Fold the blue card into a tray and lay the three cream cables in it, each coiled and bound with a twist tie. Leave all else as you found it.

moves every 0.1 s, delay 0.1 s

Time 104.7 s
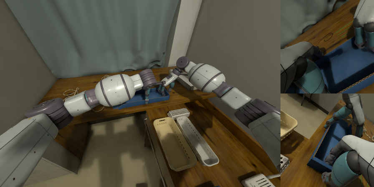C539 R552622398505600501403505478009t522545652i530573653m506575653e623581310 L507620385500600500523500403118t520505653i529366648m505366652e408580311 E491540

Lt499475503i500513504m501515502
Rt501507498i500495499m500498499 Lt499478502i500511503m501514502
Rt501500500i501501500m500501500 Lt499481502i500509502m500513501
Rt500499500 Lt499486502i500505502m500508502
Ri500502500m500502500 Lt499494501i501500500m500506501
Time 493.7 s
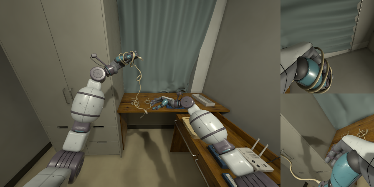C522 R527596416410542492491501600056t521520653i530596655m506596655e612619294 L491501407591459492492500400000t514451654i530441654m505438655e419613315 E500523

R494495498501502493500
R494496498500502493500
R494495498500502492500
R494496498501502492500
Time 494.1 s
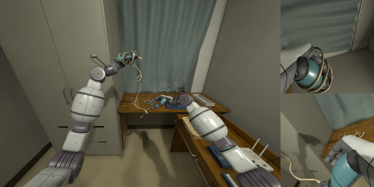C522 R524594416414551494494501600056t521520653i530596655m506596655e614616296 L491501407591459492492500400000t514451654i530441654m505438655e419613315 E500523

R495496498501503493500
R495496498501503493500
R495496498501502493500
R494496498501502493500
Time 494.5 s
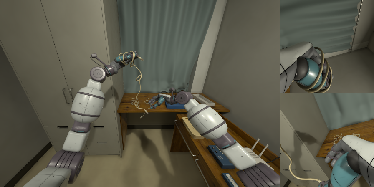C522 R522593415420560499499500600056t521520653i530596655m506596655e615612297 L491501407591459492492500400000t514451654i530441654m505438655e419613315 E500523

hold
hold
hold
hold
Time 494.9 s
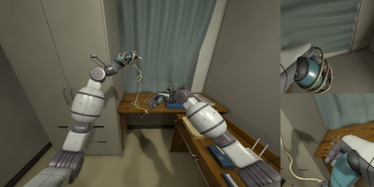C522 R521592415423564500500500600056t521520653i530596655m506596655e615610299 L491501407591459492492500400000t514451654i530441654m505438655e419613315 E500523

hold
hold
R499499500
R499499499
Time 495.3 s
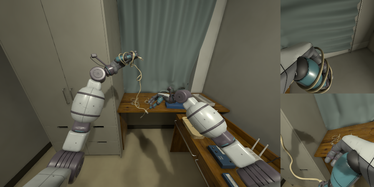C522 R521592415423564500500500600056t521520653i530596655m506596655e615610299 L491501407591459492492500400000t514451654i530441654m505438655e419613315 E500523

hold
hold
hold
R493502500500498495500t500503500i500497500m500497500
R486503499501495491500t500506500i500494500m500494500e496487512
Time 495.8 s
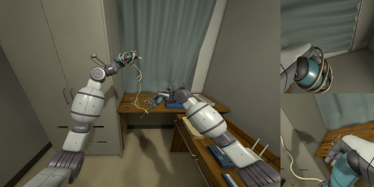C522 R521592414423564500500500600056t521520653i530596655m506596655e615610299 L491501407591459492492500400000t514451654i530441654m505438655e419613315 E500523

R482503498501494489500t500506500
R483504498501494489500t500505500i500494500m500494500
R483504498501494490500t500504500i500495500m500495500
R484504499501495490500t500504500
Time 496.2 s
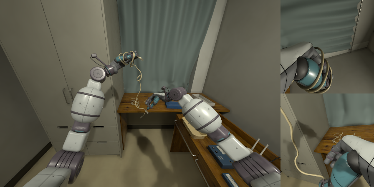C522 R515594414433574495492499600044t522525653i530590655m506590655e613605304 L491501407591459492492500400000t514451654i530441654m505438655e419613315 E500523

R483504498501495489500t499500500
R482504498501494489500t500505499i500495499m500497499
R482504498502494489500t500502500i500500499m500500499
R483504498501495490500i500501500
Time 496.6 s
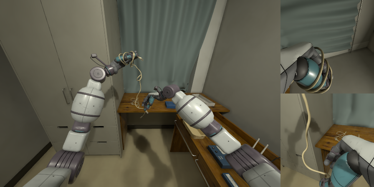C522 R509596413446583491484500599037t521528653i530586655m506586655e608601310 L491501407591459492492500400000t514451654i530441654m505438655e419613315 E500523

R490503499501497494500m500501500
hold
hold
R501499499
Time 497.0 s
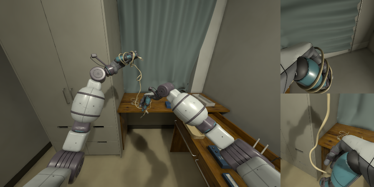C522 R505598412454588490479500598036t522530653i530587655m506586654e605598313 L491501407591459492492500400000t514451654i530441654m505438655e419613315 E500523

hold
hold
hold
hold
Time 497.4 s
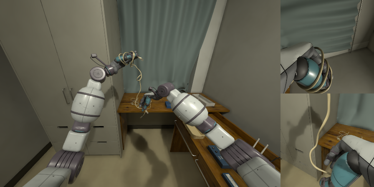C522 R505598412454588490479500598036t522530653i530587655m506586654e605598313 L491501407591459492492500400000t514451654i530441654m505438655e419613315 E500523

hold
R499506500
R497510500t500502500i500498500m500499500
R498509499t500505500i500494500m500496500
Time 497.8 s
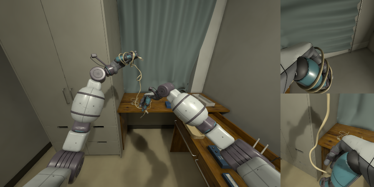C522 R504598412454588490479500598036t522530653i530587655m506586654e604598313 L491501407591459492492500400000t514451654i530441654m505438655e419613315 E500523

R499502500t500505500m500496500
R500500500t500505500i500494500m500496500
Rt500504500i500494500m500496500
Rt500504500i500494500m500496500
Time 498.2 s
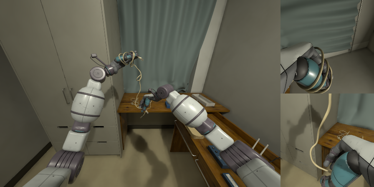C522 R504600412454588490479500598026t522535653i530581655m506582654e604600312 L491501407591459492492500400000t514451654i530441654m505438655e419613315 E500523

Rt500504500i500494500m500496500
Rt500504500i500494500m500496500
Rt499504500i500494500m500496500
Rt499504500i500494500m500496500
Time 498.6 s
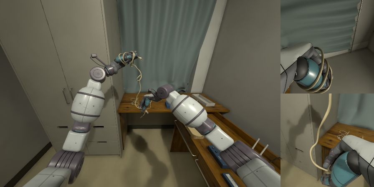C522 R504601412454588490479500598016t522540653i530574655m506577654e604600312 L491501407591459492492500400000t514451654i530441654m505438655e419613315 E500523

Rt500505500i500493500m500496500
Rt500505500m500496500
Rt500505500i500496499m500496500
Rt500505500m500495500
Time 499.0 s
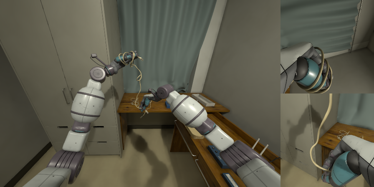C522 R504601412454588490479500598004t522545653i530566655m506573654e604600312 L491501407591459492492500400000t514451654i530441654m505438655e419613315 E500523

Rt500505500m500495500
Rt500505500i500496500m500495500
Rt500505500m500495500
Rt500506499m500495500
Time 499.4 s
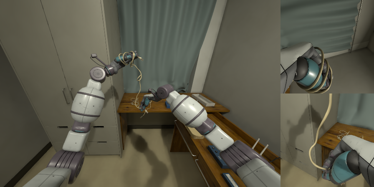C522 R504601412454588490479500598000t522550654i530565655m506567654e604600312 L491501407591459492492500400000t514451654i530441654m505438655e419613315 E500523

Rt500503499i500497499m500495500
Rt500508497i500493498m500499499
Rt501517494i499487495m500497497
Rt502526490i499482493m500495496
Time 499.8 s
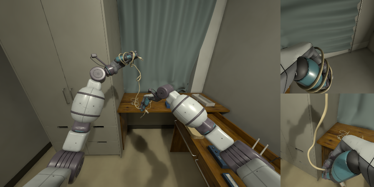C522 R504601412454588490479500598000t522550654i530564655m506562655e604600312 L491501407591459492492500400000t514451654i530441654m505438655e419613315 E500523

Rt502527489i498482492
hold
hold
hold
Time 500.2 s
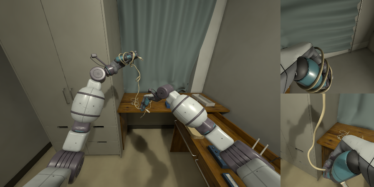C522 R504601412454588490479500598000t519552653i526564655m506560652e604600312 L491501407591459492492500400000t514451654i530441654m505438655e419613315 E500523

hold
hold
hold
hold
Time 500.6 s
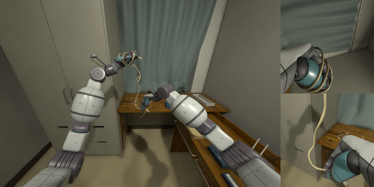C522 R504601412454588490479500598000t518553653i525565655m505561652e604600312 L491501407591459492492500400000t514451654i530441654m505438655e419613315 E500523

hold
hold
Rt505519493i503484494m501499499
Rt504504498i504497498m500506501
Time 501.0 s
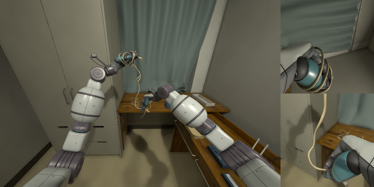C522 R504601412454588490479500598000t518553653i525565655m505561652e604600312 L491501407591459492492500400000t514451654i530441654m505438655e419613315 E500523

Rt503492500i502507500m500512502
Rt502489500i501509499m500513502
Rt502487501i501512500
Rt500493501i501506500
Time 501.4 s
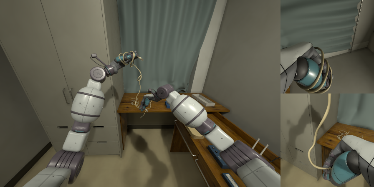C522 R504601412454588490479500598000t520550653i529567655m506569654e604600312 L491501407591459492492500400000t514451654i530441654m505438655e419613315 E500523

Rt500498500i501502500m500501500
Ri500499500
hold
hold
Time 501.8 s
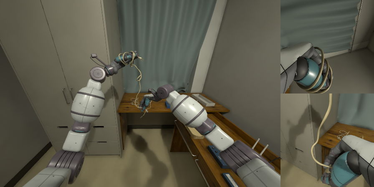C522 R504601412454588490479500598014t521541653i530575654m506575654e604600312 L491501407591459492492500400000t514451654i530441654m505438655e419613315 E500523

hold
hold
R501498500
R502496501i500499500m500499500
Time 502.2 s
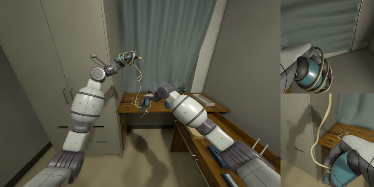C522 R504601412454588490479500598013t522542653i530575654m506575654e604600312 L491501407591459492492500400000t514451654i530441654m505438655e419613315 E500523

R502495501t500504500i500496500m500496500
Ri500495500m500495500
Rt500504500i500495500m500495500
Rt500504500i500495500m500495500
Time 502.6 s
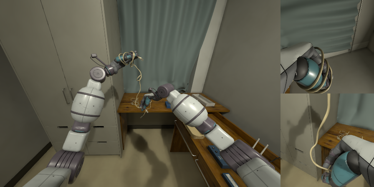C522 R504599412454588490479500598007t522544653i530572655m506572654e604599312 L491501407591459492492500400000t514451654i530441654m505438655e419613315 E500523

Rt500504500i500495500m500495500
Ri500495500m500495500
Rt500504500i500494500m500495500
Rt499505500i500493499m500495500
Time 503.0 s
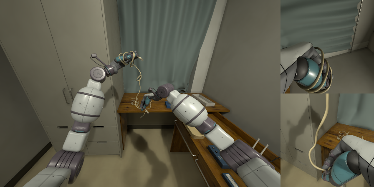C522 R504599412454588490479500598000t522547653i530567655m506566655e604599312 L491501407591459492492500400000t514451654i530441654m505438655e419613315 E500523

Rt500503500i500495499m500498500
Rt500512496i500491497m500496498
Rt501522492i499485494m501493496
Rt502529489i499480492m501491496
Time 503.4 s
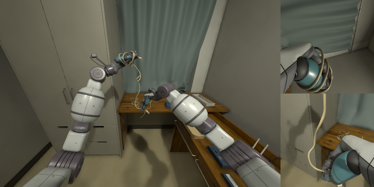C522 R504599412454588490479500598000t522546655i530565656m506563655e604599312 L491501407591459492492500400000t514451654i530441654m505438655e419613315 E500523

hold
hold
Ri491486494
Rm500497498
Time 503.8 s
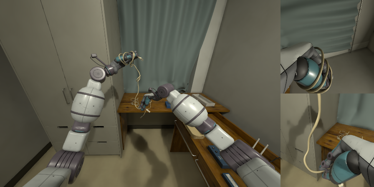C522 R504599412454588490479500598000t522550653i538560654m506556652e604599312 L491501407591459492492500400000t514451654i530441654m505438655e419613315 E500523

hold
Ri497482493
hold
hold
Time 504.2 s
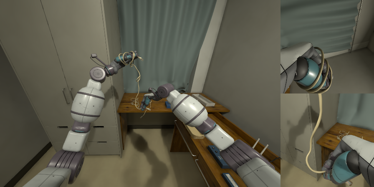C522 R504599412454588490479500598000t517551653i528563655m506558653e604599312 L491501407591459492492500400000t514451654i530441654m505438655e419613315 E500523

hold
hold
hold
hold
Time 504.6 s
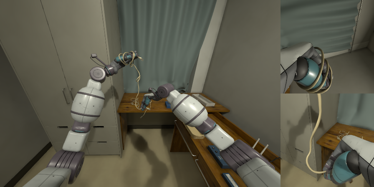C522 R504599412454588490479500598000t516551652i526563655m505560653e604599312 L491501407591459492492500400000t514451654i530441654m505438655e419613315 E500523

hold
hold
hold
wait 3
Rt507514494i503488495m500500499
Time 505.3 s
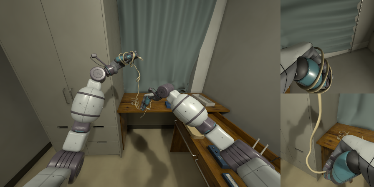C522 R504599412454588490479500598000t516551652i526563655m505560653e604599312 L491501407591459492492500400000t514451654i530441654m505438655e419613315 E500523

Rt506495499i503505499m500510500
Rt505480501i502520500m499522502
Rt504476502i501523501m500519502
Rt502480501i501521500m501517501
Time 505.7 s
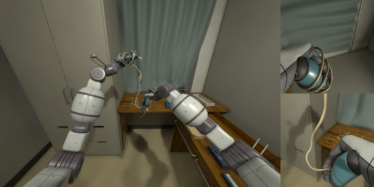C522 R504599412454588490479500598011t521542652i529573654m505574654e604599312 L491501407591459492492500400000t514451654i530441654m505438655e419613315 E500523

Rt500492500i501508500
Rt500499500
Ri500499500m500502500
hold
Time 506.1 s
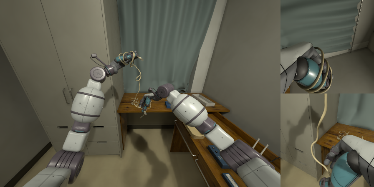C522 R504599412454588490479500598037t522529653i530587655m506586654e604599312 L491501407591459492492500400000t514451654i530441654m505438655e419613315 E500523

hold
hold
hold
hold
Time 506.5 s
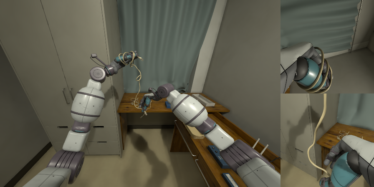C522 R504599412454588490479500598036t522530653i530586655m506586654e604599312 L491501407591459492492500400000t514451654i530441654m505438655e419613315 E500523

hold
hold
hold
hold
